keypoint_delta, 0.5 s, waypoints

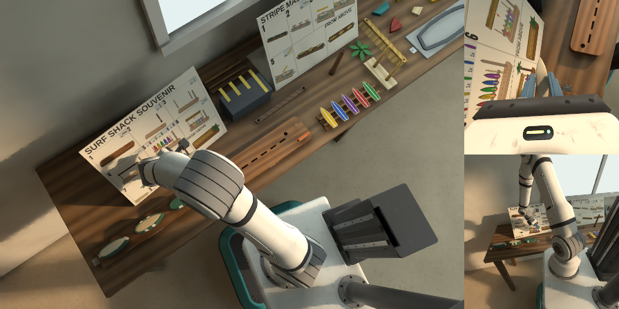R -152 1073 314, 28 87 40, 80 1 -60, 26. Base. Camera 1184, -1 96 30, 100 1 0

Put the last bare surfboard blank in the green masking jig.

R412526434533505475508504462 B500500500
